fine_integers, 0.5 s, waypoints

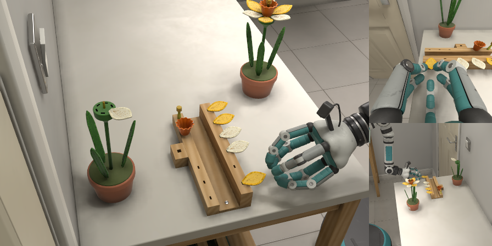R 619 49 64, 91 0 -41, -34 -58 -74, 30, tips 0 -23 146, 22 -8 147, 13 19 147, -13 18 146, -22 -7 146. Base. Camera 945 543 704, -20 -71 -68, -96 27 0
61944,4920,6385,-20423,10492,-13176,2989,0,-2306,14626,2227,-761,14672,1330,1877,14691,-1338,1843,14627,-2164,-694,14635,0,0,0

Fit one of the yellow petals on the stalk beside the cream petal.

64544,4740,5883,-20441,10511,-13157,2978,0,-2267,14607,2027,-661,14672,1230,1677,14691,-1238,1743,14627,-2064,-694,14635,9,-10,0
